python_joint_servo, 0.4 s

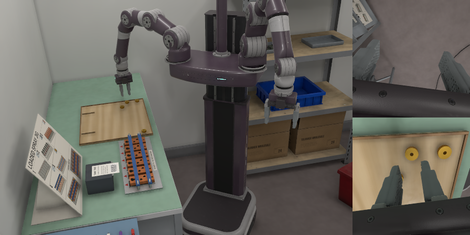R joints 106 63 17 80 0 20 -150, -54 -600 80, 1 1 -100, -69 72 0, 32. L joints 32 19 27 100 0 34 -32, 373 383 293, 0 0 -100, 0 100 0, 94. Torso joints 860. Base. Camera 1686 585 1031, -79 -39 -48, -42 91 -5
right.servo_j([1.842, 1.107, 0.299, 1.391, 0.006, 0.356, -2.613])
right.gripper.move(0.032)
left.servo_j([0.556, 0.330, 0.463, 1.751, 0.001, 0.600, -0.556])
left.gripper.move(0.094)
torso.move(0.860)
base.move(0.000, 0.000, 0.000)

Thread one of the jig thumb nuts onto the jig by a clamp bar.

right.servo_j([1.848, 1.198, 0.293, 1.312, -0.008, 0.341, -2.608])
left.servo_j([0.555, 0.329, 0.464, 1.751, -0.001, 0.598, -0.555])
